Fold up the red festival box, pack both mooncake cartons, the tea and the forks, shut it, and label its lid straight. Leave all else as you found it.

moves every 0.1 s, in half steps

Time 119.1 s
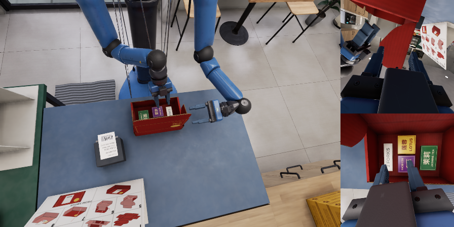C570 R513676322519588456407501462042e448666391 L546669306404524484519511402056e563658385

R451422501477476492500
R453428504487486496500
R469456503494494499500
R490486500
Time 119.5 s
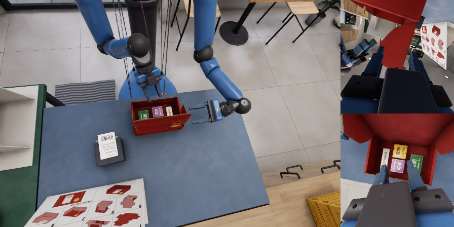C570 R504663323529581449413500451042e442667395 L546669307404524484519511402056e563658385

hold
hold
hold
R500508502e500510500 L500510502e500510500
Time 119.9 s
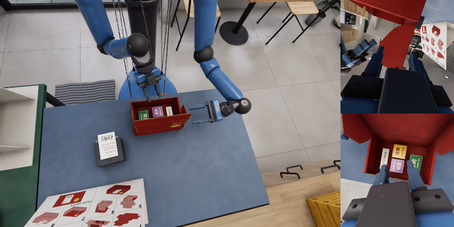C570 R503662323529581449413500451042e442667394 L546669306404524484519511402056e563658385

R500526500e500526500 L500526500e500526500
R500542500e498538502 L500542500e500538500
R500548500e495542505 L500548498e500542500
R500548500e495542505 L500548500e500542500
